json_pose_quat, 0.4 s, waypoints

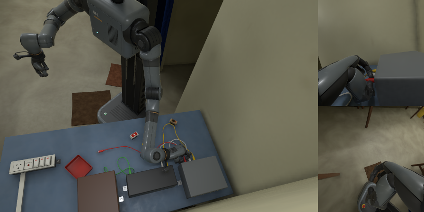R 438 -193 169, 7 56 -83, -6 -82 -56, 6, tips 17 30 108, 25 62 109, 6 44 75, -13 40 67. L 229 696 46, -27 58 -77, 90 -14 -42, 0, tips 14 -33 107, 24 -52 109, 6 -45 64, -14 -43 57. Base. Camera 659 653 1049, -50 -24 -83, -62 77 15
{"right": {"position": [0.438, -0.193, 0.169], "rotation": [0.294, -0.955, 0.041, -0.023], "gripper": 0.006, "thumb": [0.017, 0.030, 0.108], "index": [0.025, 0.062, 0.109], "middle": [0.006, 0.044, 0.075], "ring": [-0.013, 0.040, 0.067]}, "left": {"position": [0.229, 0.696, 0.046], "rotation": [0.331, -0.753, -0.564, -0.071], "gripper": 0.000, "thumb": [0.014, -0.033, 0.107], "index": [0.024, -0.052, 0.109], "middle": [0.006, -0.045, 0.064], "ring": [-0.014, -0.043, 0.057]}, "base": [0.000, 0.000, 0.000]}

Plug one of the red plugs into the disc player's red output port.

{"right": {"position": [0.439, -0.192, 0.168], "middle": [0.006, 0.043, 0.075], "ring": [-0.013, 0.040, 0.066]}, "left": {"position": [0.237, 0.702, 0.046], "rotation": [0.338, -0.734, -0.584, -0.079], "thumb": [0.021, -0.051, 0.098], "index": [0.023, -0.034, 0.093], "ring": [-0.013, -0.042, 0.056]}}
